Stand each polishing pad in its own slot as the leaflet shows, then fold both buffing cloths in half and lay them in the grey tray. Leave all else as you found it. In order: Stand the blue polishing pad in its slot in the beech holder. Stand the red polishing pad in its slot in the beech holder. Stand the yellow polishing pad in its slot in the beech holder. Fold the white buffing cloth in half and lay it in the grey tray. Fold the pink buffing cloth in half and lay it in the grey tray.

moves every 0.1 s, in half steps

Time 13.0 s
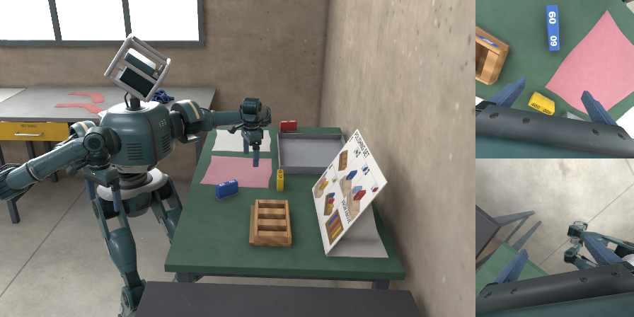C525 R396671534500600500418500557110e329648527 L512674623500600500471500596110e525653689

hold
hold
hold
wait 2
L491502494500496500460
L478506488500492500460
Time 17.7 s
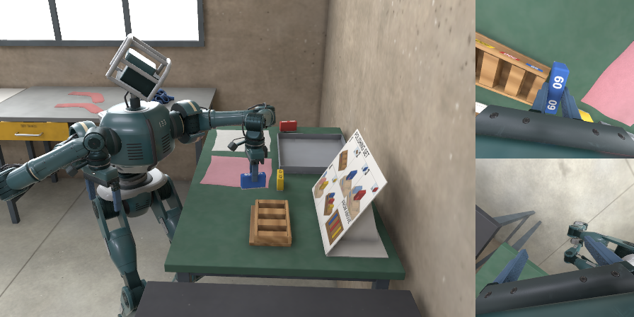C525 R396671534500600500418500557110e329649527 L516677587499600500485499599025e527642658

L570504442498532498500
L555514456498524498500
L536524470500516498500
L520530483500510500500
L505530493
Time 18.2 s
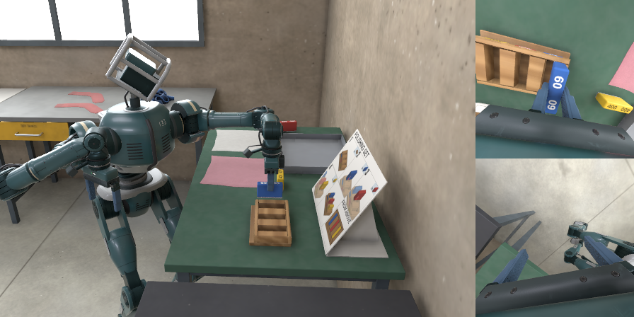C525 R396671534500600500418500557110e329649527 L528681577500600500504500600025e525643650

L500522498
L500514500
L500506500
hold
hold
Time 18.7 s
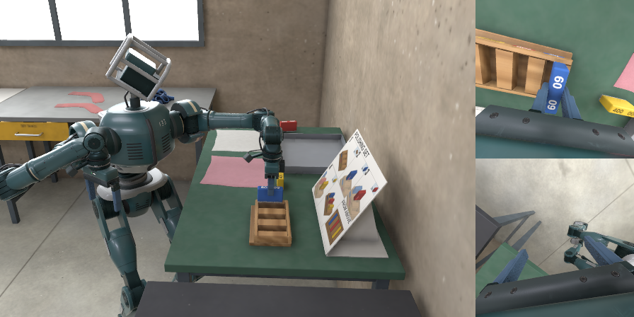C525 R396671534500600500418500557110e329649527 L528684577500600500505500600025e525644650

L501502494
L504504489
L505506485
L505510483
L505520487
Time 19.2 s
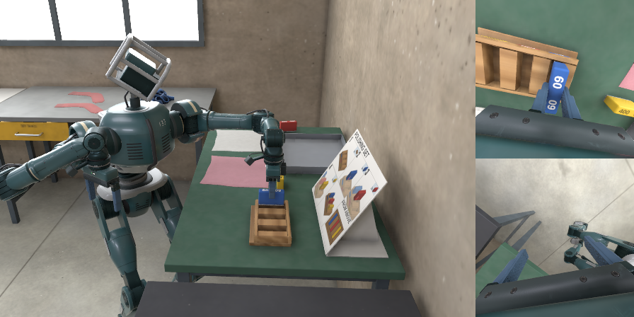C525 R396671534500600500418500557110e329649527 L529686574500600500505500600025e525645647

L503530493
L502536498
L500534500
L500524500
L500514500
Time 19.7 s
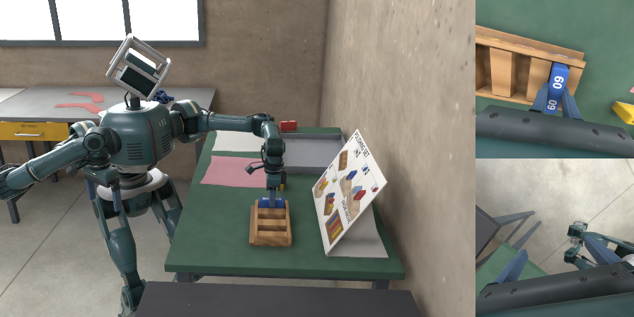C525 R396671534500600500418500557110e329649527 L530694573500600500505500600025e525648647

L500506502
hold
L500506500500500500500
hold
hold
L500500500500500500500
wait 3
L500500500500500500527
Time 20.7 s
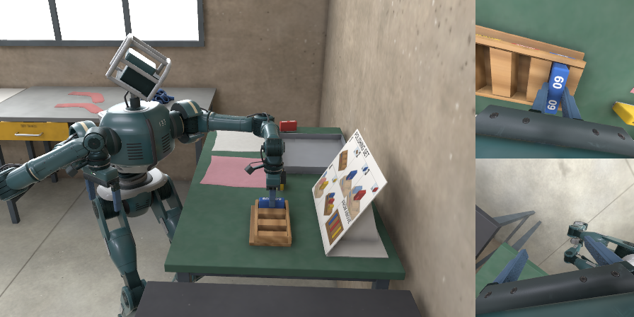C525 R396671534500600500418500557110e329649527 L530694573500600499505501600025e525648648

hold
hold
hold
hold
hold
hold
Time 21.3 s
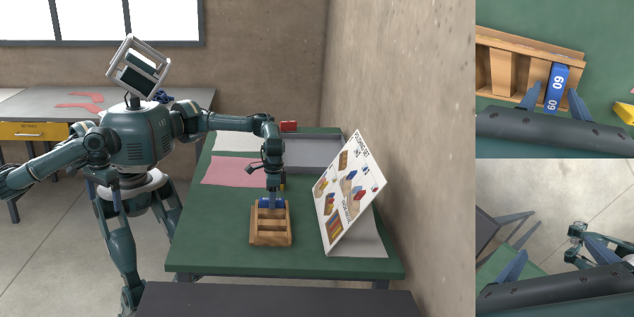C525 R396671534500600500418500557110e329649527 L530694573500600499505501600052e525648648

L500496500
L500488500502500500500
L500468502
L500450502
L501442515500492500500
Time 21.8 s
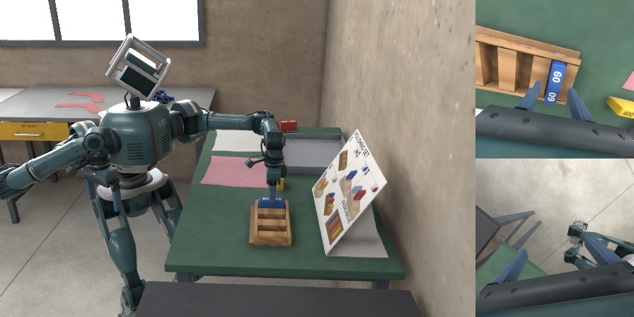C525 R396671534500600500418500557110e329649527 L530688573500600500505500600052e525646647

L504446533498484502500
L509462561497472504500
L510476583497462504500
L512490598499454506500
L512498608499450506500
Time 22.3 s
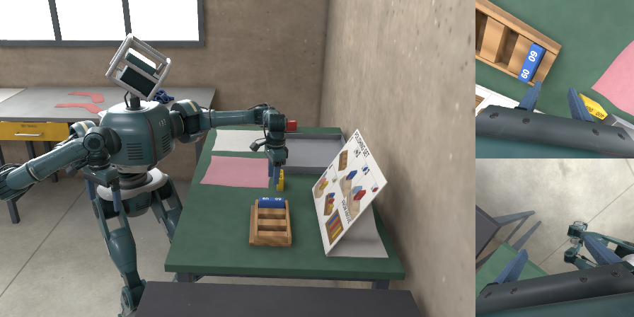C525 R396671534500600500418500557110e329649527 L531679590498600497477502597052e527644664

L513502611499450506500
L513502613497448507500
L513500613497448507500
L514500615499448506500
L513500613499448506500
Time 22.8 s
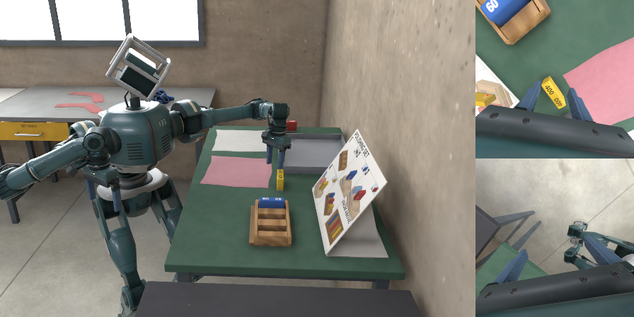C525 R396671534500600500418500557110e329649527 L535679622494600492432502574052e523647694

L513502611497448506500
L515500611497448506500
L515500611497448506500
L515500611495448503500
L517502613496448501500e429514582
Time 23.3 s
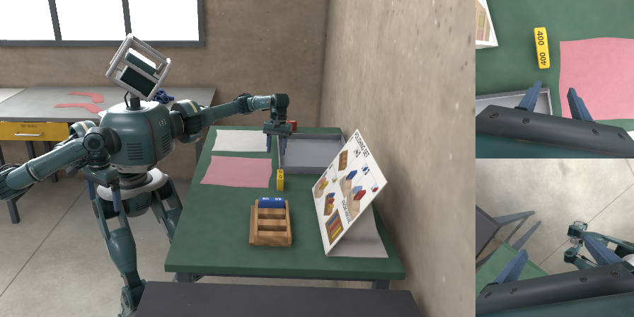C525 R396671534500600500418500557110e329649527 L539679652496599485406501534052e508649719

Re496496501 L515500611494450499500e426520567
L517500611494448499500
L517500611494448501500
L517502613496448501500e423496550
L517500611496448499500
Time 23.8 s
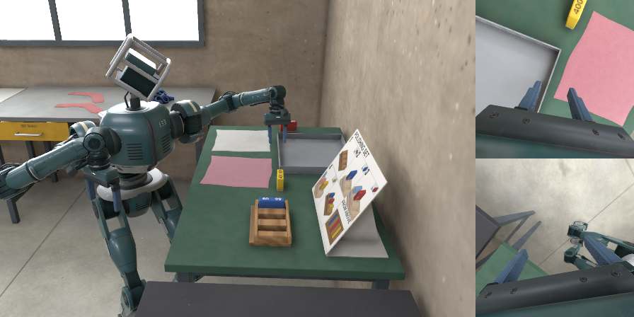C525 R396671534500600500418500557110e328648527 L543680681504598479401502487052e488652735

L517500611494450499500
L517500611494450499500
L517502613494448499500
L518500616496448497500e454504516
L519500614496450497500e461510511
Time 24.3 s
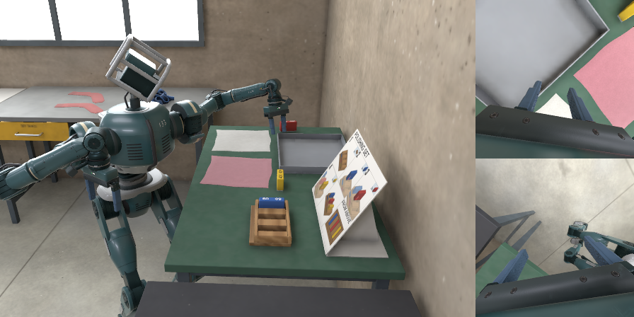C525 R396671534500600500418500557110e329648527 L547680710516596478417501444052e472652742

L519500614497448495500
L518502616497448495500
L516502615499448494500
L519500614499448494500
L518500616499448494500e496502501
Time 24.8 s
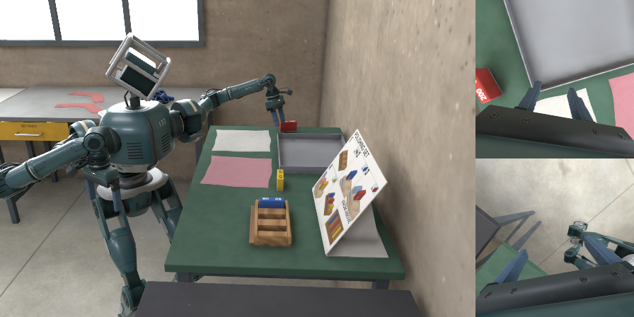C525 R396671534500600500418500557110e328648527 L552680741528595486452501412052e465652744

L518500616499448494500
L518498616499448494500
L518498616499448494500
L517502611500450492500
L517504603500454492500
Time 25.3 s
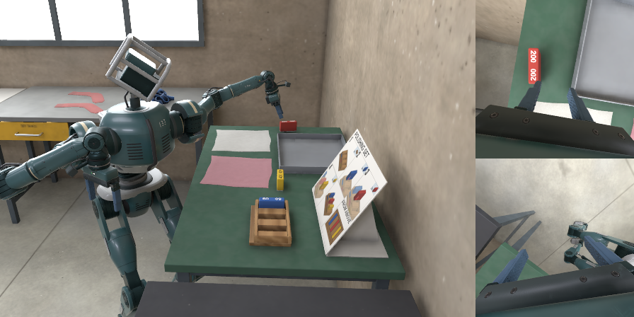C525 R396671534500600500418500557110e328648527 L555681771537593499496500400052e468650743

L518510585499464496500
L518518563501474496500
L517524536502484498500
L515524515
L514520503500498500500
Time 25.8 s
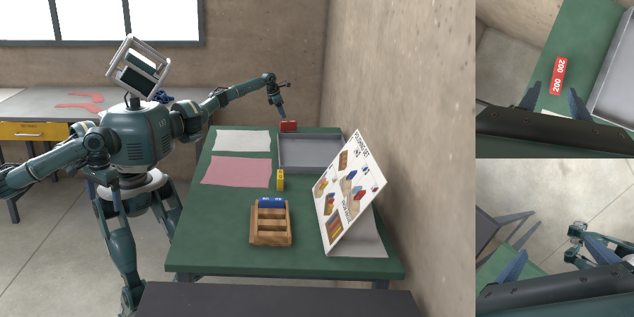C525 R396671534500600500418500557110e328648527 L559686783538592505513500401052e476650741

L508514500
L504508501
hold
L500500498
hold
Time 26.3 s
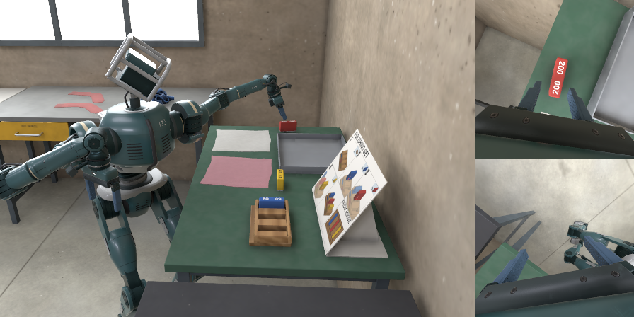C525 R396671534500600500418500557110e328648527 L560687783538592505513500401052e477650741

hold
hold
L504506499
L509512496
L516520493500502500500
L520526494
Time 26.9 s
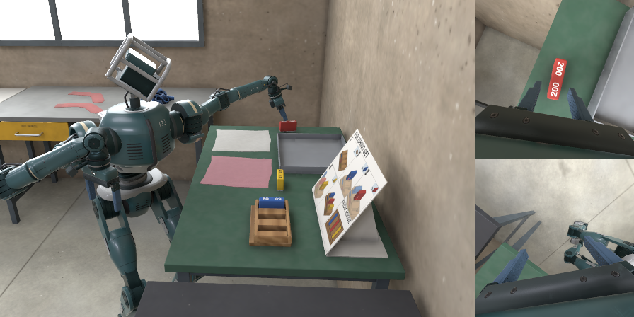C525 R396671534500600500418500557110e328648527 L562689782538592505513500401052e478651740

L519534496
L516536499500500498460
L514532501e513518494
L510522502e513514494
L504510501e507508497
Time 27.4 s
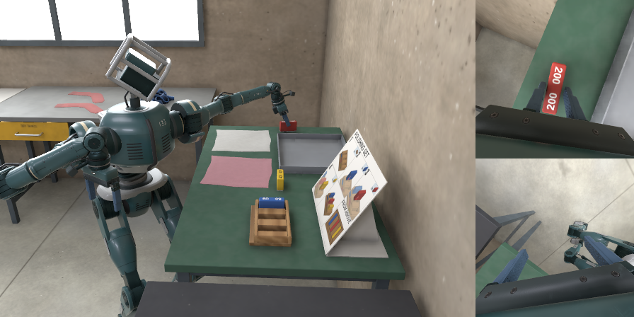C525 R396671534500600500418500557110e328648527 L566697781539592505513500401036e482655739

L500504500
hold
hold
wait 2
L500490500
L500476500
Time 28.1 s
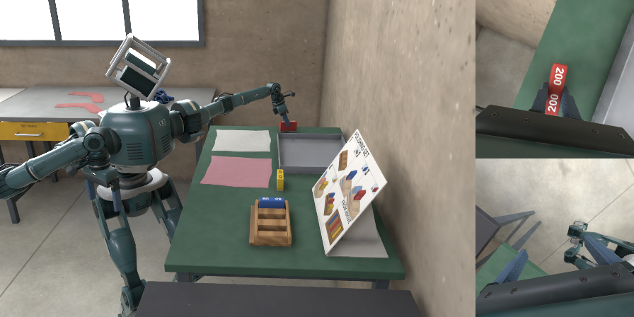C525 R396671534500600500418500557110e328648527 L566698781539592505513500401025e482655738

L502454500
L501436496
L498430481
L495434464500502500500
L491454441
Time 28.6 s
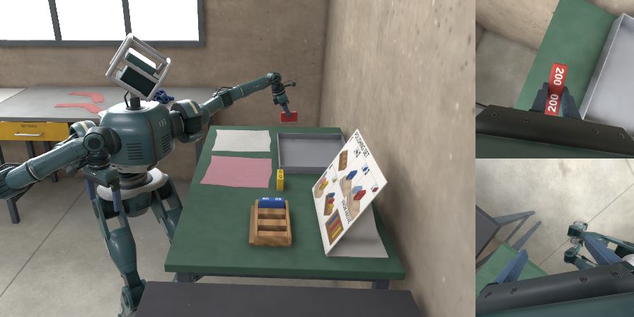C525 R396671534500600500418500557110e328648527 L565682778539592505512500401025e480648739

Re500498500 L487474418500502500500e456510518
L483490401
L482496393498502502500
L479500388498504502500
L479502386e476510506
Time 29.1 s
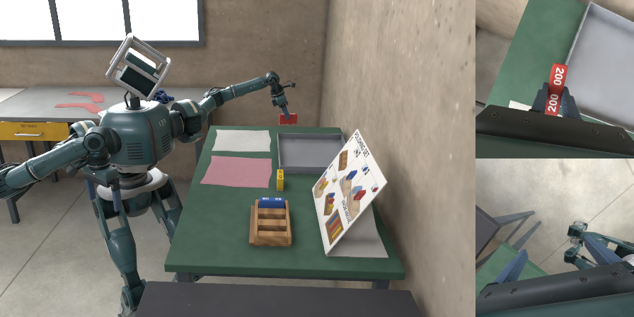C525 R396671534500600500418500557110e328648527 L561678753539592505510500401025e469650743

L481502386e485512503
L483500389498502500500
L483500389500504502500
L481502388500504502500
L481502386e515500497
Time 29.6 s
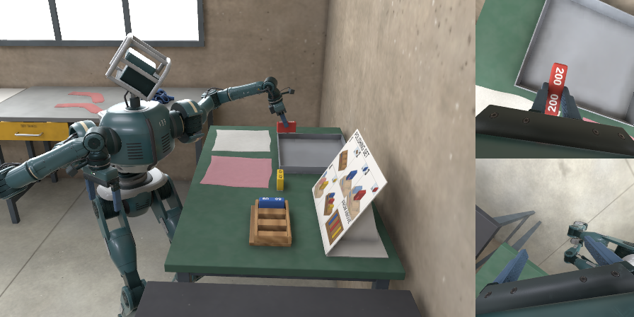C525 R396671534500600500418500557110e328648527 L557678727539592504508501400025e467650743

L481500386498502500500e524502494
L483498387498504500500e536498491
L483500389e543494488
L481500388e550494483
L481500388500502500500
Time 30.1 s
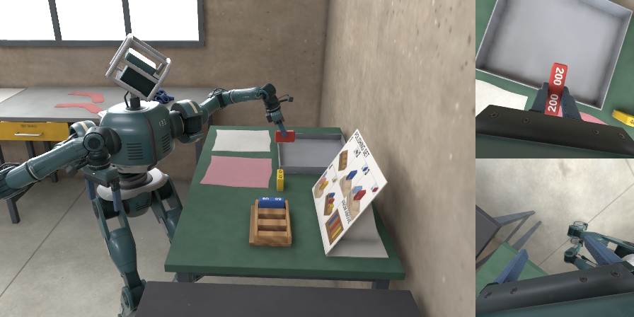C525 R396671534500600500418500557110e328648527 L552678694539592503506500400025e477650741

L483500391500504500500
L483500389
L481498390498502502500
L481498388500504502500
L481500388
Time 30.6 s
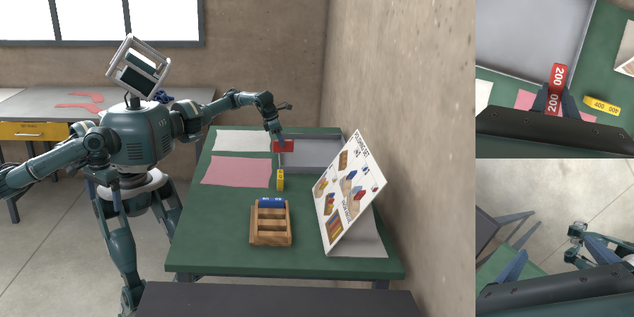C525 R396671534500600500418500557110e328648527 L547677669539592502504500400025e496647730

L481500386500502500500
L481500386498502500500
L481500388498504500500
L483500391
L481498388500502500500
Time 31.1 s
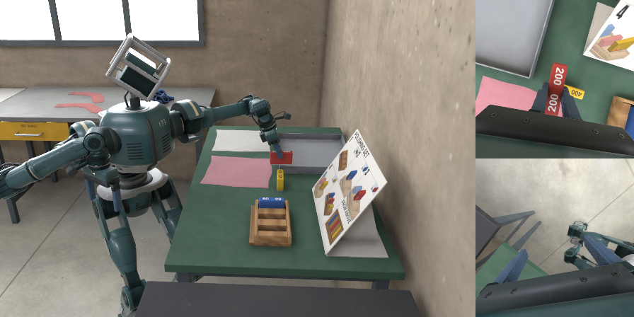C525 R396671534500600500418500557110e328648527 L543677639539592501502500400025e516649708

Re500500502 L481498388500502500500e552504388
L481500388500504498500e540502388
L481500388e530500390
L481500390500502500500e519492390
L481498388498504500500e512474398
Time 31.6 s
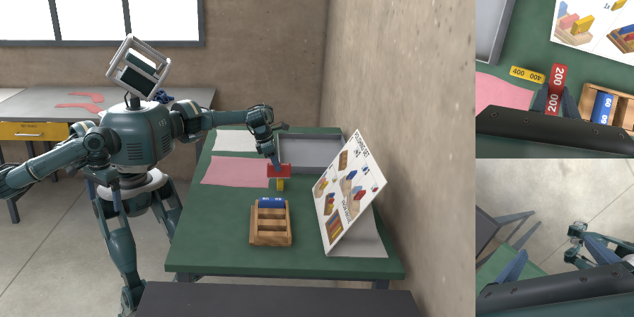C525 R396671534500600500418500557110e328648527 L537677607539592501500501400025e527649678

L481498388498504500500e503458403
L481498390e495458401
L483500391500502500500e488474402
L481500388498504500500
L481500388
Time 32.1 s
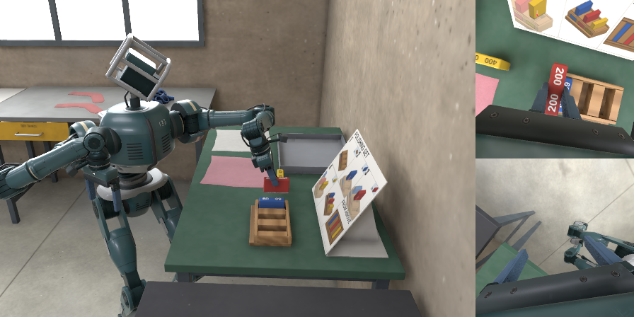C525 R396671534500600500418500557110e328648527 L533677581539592500498501400025e525641651

L483502399498504500500
L485508409
L489516429
L493524450
L496528477
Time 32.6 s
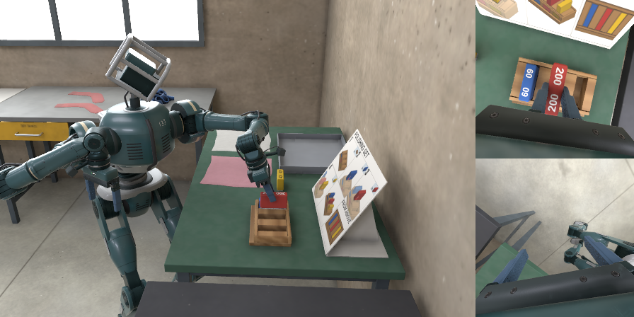C525 R396671534500600500418500557110e328648527 L529679558539592498496500400025e518641631

L500528492
L500524498
L500516500
hold
hold
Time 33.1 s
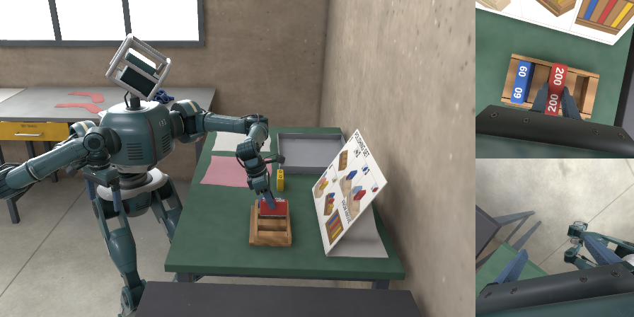C525 R396671534500600500418500557110e328648527 L529684556539592498496500400025e518643630

hold
L498504502
L496512501
L496524499
L498532500
L500536500
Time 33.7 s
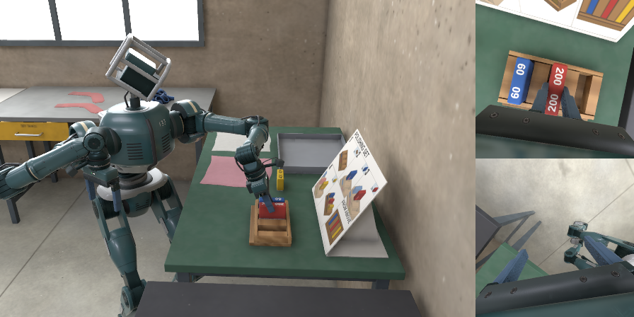C525 R396671534500600500418500557110e328648527 L528689556539592498496500400025e518646631

L500532500500502500500
L500524500
L500516500
L500510500
hold
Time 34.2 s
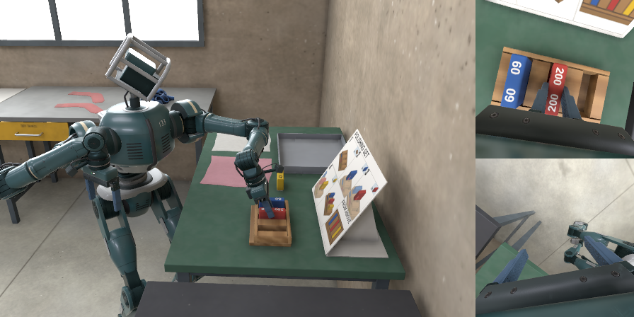C525 R396671534500600500418500557110e328648527 L528693556539592497495499400025e518648631

hold
L500502498500500500500
hold
hold
hold
L500500500
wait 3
L500500500500500500527
hold
hold
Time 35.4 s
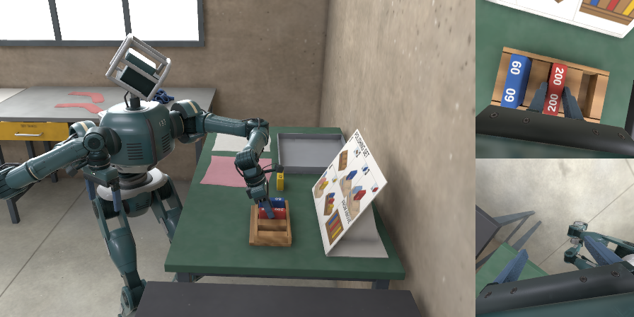C525 R396671534500600500418500557110e328648527 L528693556539592497495499400035e518648631

hold
hold
hold
hold
L500496500
L500488500502500500500
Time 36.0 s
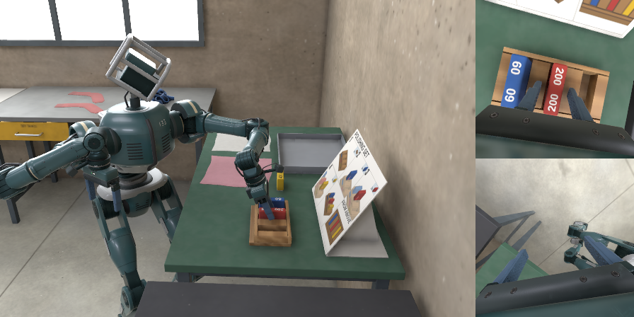C525 R396671534500600500418500557110e328648527 L528693556539592497495499400052e518648631

L500468500
L499450504500498502500
L502444513499492506500
L505448525498484510500
L506464544496474520500
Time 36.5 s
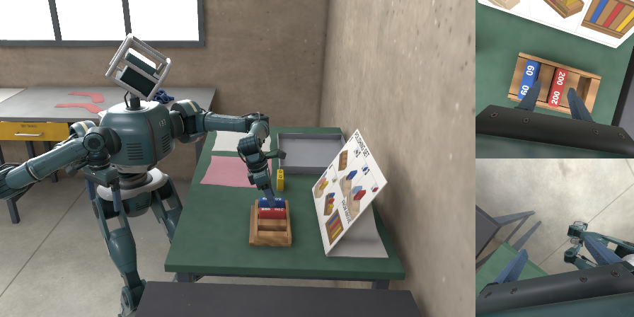C525 R396671534500600500418500557110e328648527 L529681559534594499503498400052e519643632

L507480558495466527500e521486549
L508494573494458533500e526492564
L509500579494454533500e528504577
L510502583494450531500
L513502588495446526500
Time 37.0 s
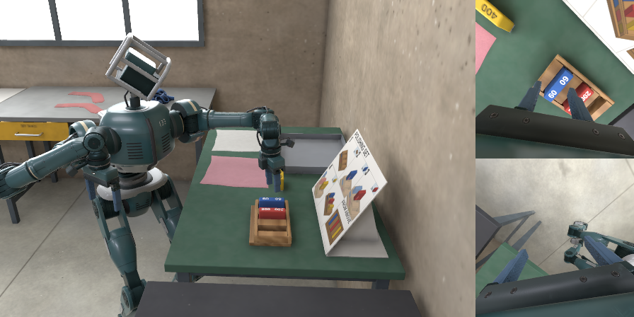C525 R396671534500600500418500557110e328647527 L531679577508600501538498408052e525642649

L517502593497444516500
L520502598498442508500
L521502602499440504500
L521502602500438502500
L523502602500438500500
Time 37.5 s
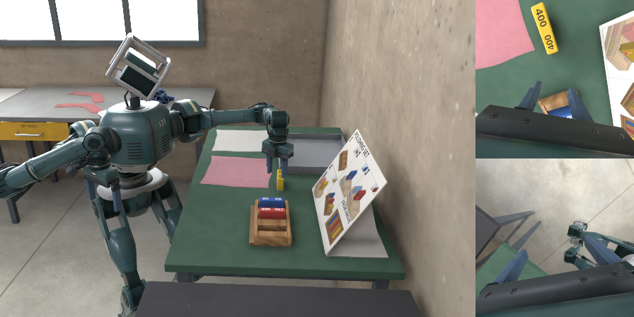C525 R396671534500600500418500557110e328648527 L536680603500600500580500440052e527646675

L523502602500440500500
L522504598502442500500
L519506589502446500500
L515512568502458500500
L511520549500472500500
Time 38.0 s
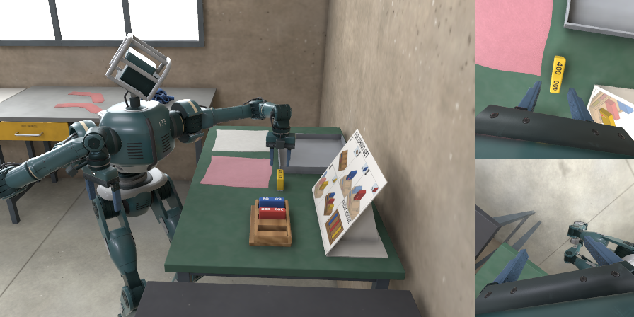C525 R396671534500600500418500557110e328648527 L541682626500600500599500485052e522647696

L507526526500484500500
L504526511
L500520502
L500514500
hold
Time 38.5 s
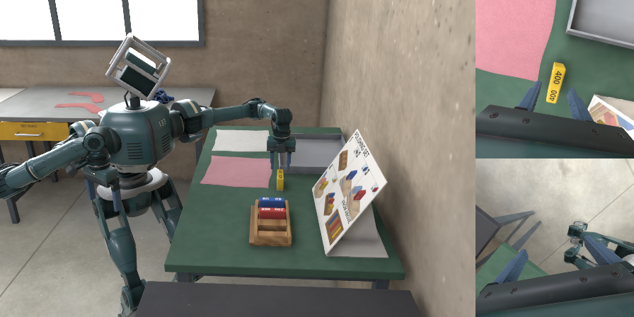C525 R396671534500600500418500557110e328648527 L541687630500600500600500492052e520648700

hold
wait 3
L501508494
L502518490
L502534488
L504542491500500500460
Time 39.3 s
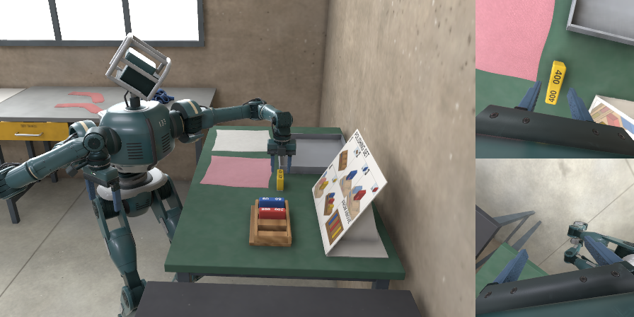C525 R396671534500600500418500557110e328648527 L542691628500600500600500492052e521649699

L501542496
L500532500
L500516502
L500504500
hold
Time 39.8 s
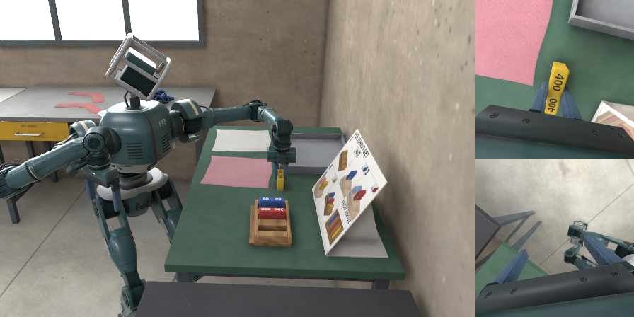C525 R396671534500600500418500557110e328648527 L542698628500600500600500492025e521650699

hold
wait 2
L500490500
L500476500
L500452498
L500434498
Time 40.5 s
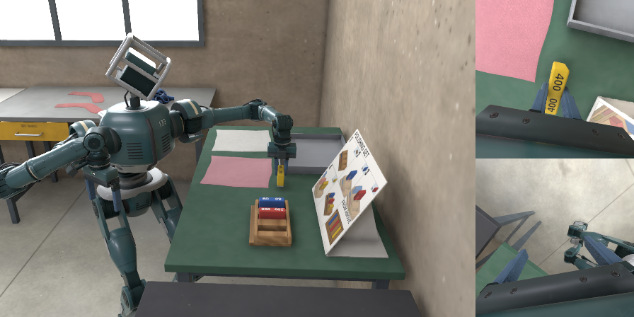C525 R396671534500600500418500557110e328648527 L542691628500600499600500492025e521649699

L500426500
L500428500
L500446500
L500464500
L502484500
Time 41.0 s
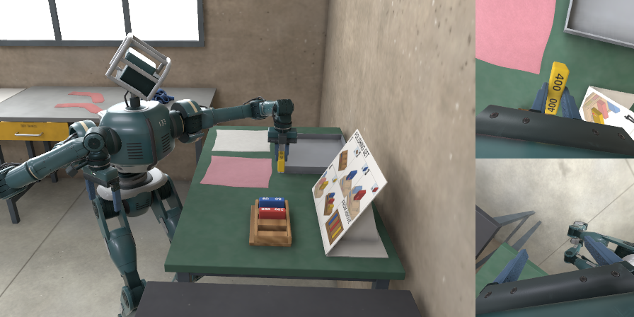C525 R396671534500600500418500557110e328648527 L542677628500600500600500492025e522647696

hold
hold
hold
B499499496
B497495484
L498498500 B493489466
